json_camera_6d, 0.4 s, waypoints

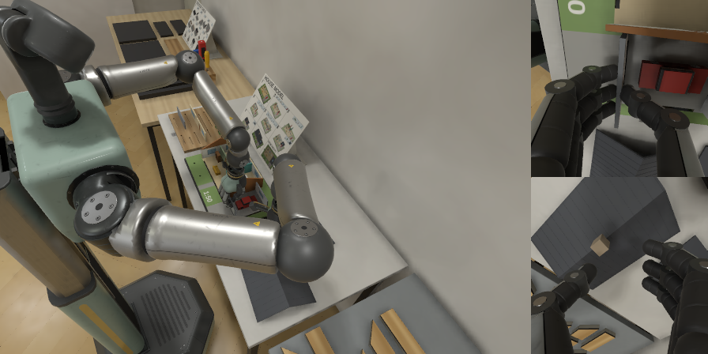R 35 188 967, -7 67 74, 26 -70 66, 49, tips 0 -34 145, 23 32 146, 0 33 147, -23 33 147. L -132 87 1173, -18 66 73, 89 -21 41, 0, tips 0 8 145, 23 -9 146, 0 -9 147, -23 -8 147. Base. Camera 995, 7 -68 -73
{"right": {"position": [0.035, 0.188, 0.967], "rotation": [-0.962, -0.241, 0.127, 0.262, -0.700, 0.664], "gripper": 0.049, "thumb": [0.000, -0.034, 0.145], "index": [0.023, 0.032, 0.146], "middle": [0.000, 0.033, 0.147], "ring": [-0.023, 0.033, 0.147]}, "left": {"position": [-0.132, 0.087, 1.173], "rotation": [-0.423, -0.718, 0.553, 0.888, -0.209, 0.408], "gripper": 0.000, "thumb": [0.000, 0.008, 0.145], "index": [0.023, -0.009, 0.146], "middle": [0.000, -0.009, 0.147], "ring": [-0.023, -0.008, 0.147]}, "base": [0.000, 0.000, 0.000]}

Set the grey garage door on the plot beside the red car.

{"right": {"position": [0.035, 0.188, 0.967], "rotation": [-0.962, -0.241, 0.127, 0.263, -0.700, 0.664], "gripper": 0.049, "thumb": [0.000, -0.034, 0.145], "index": [0.023, 0.032, 0.146], "middle": [0.000, 0.033, 0.147], "ring": [-0.023, 0.033, 0.146]}, "left": {"position": [-0.133, 0.093, 1.181], "rotation": [-0.419, -0.719, 0.555, 0.890, -0.203, 0.409], "gripper": 0.000, "thumb": [0.000, -0.011, 0.135], "index": [0.023, 0.002, 0.141], "middle": [0.000, 0.002, 0.142], "ring": [-0.023, 0.002, 0.142]}, "base": [0.000, 0.000, 0.000]}
